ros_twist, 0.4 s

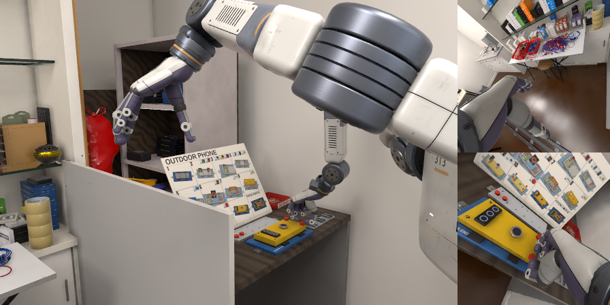R 239 -593 854, 0 0 -100, 72 -69 0, 10, tips 17 29 106, 18 65 108, 6 43 70, -10 40 65, -22 40 56. L 618 -93 1225, 0 0 -100, -100 0 0, 96, tips 15 12 123, 21 -106 124, 4 -106 125, -13 -107 122, -28 -104 102. Base. Camera 498 531 1311, -1 -98 -18, -100 1 -1

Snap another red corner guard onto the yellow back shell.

right_twist: {linear: {x: 0.001, y: 0.000, z: -0.013}, angular: {x: 0.00, y: 0.00, z: 0.00}}
right_gripper: {position: 0.011}
right_thumb: {thumb_x: 0.000, thumb_y: 0.000, thumb_z: 0.000}
right_index: {index_x: 0.000, index_y: 0.000, index_z: 0.000}
right_middle: {middle_x: 0.000, middle_y: 0.000, middle_z: 0.009}
right_ring: {ring_x: 0.000, ring_y: 0.000, ring_z: 0.000}
right_little: {little_x: 0.001, little_y: -0.001, little_z: 0.007}
left_twist: {linear: {x: 0.000, y: 0.000, z: 0.000}, angular: {x: 0.00, y: 0.00, z: 0.00}}
left_gripper: {position: 0.096}
left_thumb: {thumb_x: 0.000, thumb_y: 0.000, thumb_z: 0.000}
left_index: {index_x: 0.000, index_y: 0.000, index_z: 0.000}
left_middle: {middle_x: 0.000, middle_y: 0.000, middle_z: 0.000}
left_ring: {ring_x: 0.000, ring_y: 0.000, ring_z: 0.000}
left_little: {little_x: 0.000, little_y: 0.000, little_z: 0.000}
cmd_vel: {linear: {x: 0.000, y: 0.000}, angular: {z: 0.000}}
